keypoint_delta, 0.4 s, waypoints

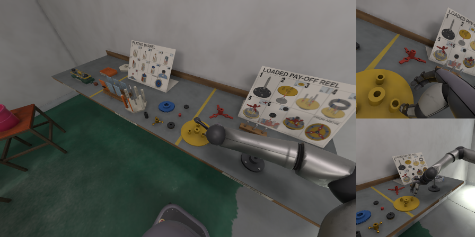R 158 493 355, -25 91 33, 81 0 59, 39, tips 13 13 104, 20 65 105, 5 65 105, -8 34 56. Base. Head 32 48. Camera 549, 0 74 67, 100 0 0

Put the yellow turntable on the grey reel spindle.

R476487515497500497504500502t500500500i500500500m500500500r500500501 B500500500
